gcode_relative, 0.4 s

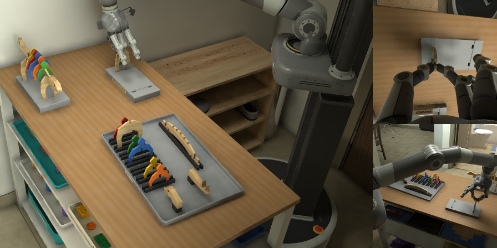R 764 -50 122, -18 -1 -98, -65 75 11, 0, tips 0 -13 176, 30 98 175, 0 11 178, -30 98 175. Camera 418 1649 1127, 2 -79 -62, -99 -10 9

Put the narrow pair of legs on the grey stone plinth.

G91 G1 X-0.4 Y0.3 Z2.7 A0.0 B0.0 C0.0 S13.2
M100 (thumb) 0.0 -11.4 1.8
M100 (index) 0.0 7.1 -4.1
M100 (middle) 0.0 14.5 3.0
M100 (ring) 0.0 7.1 -4.1
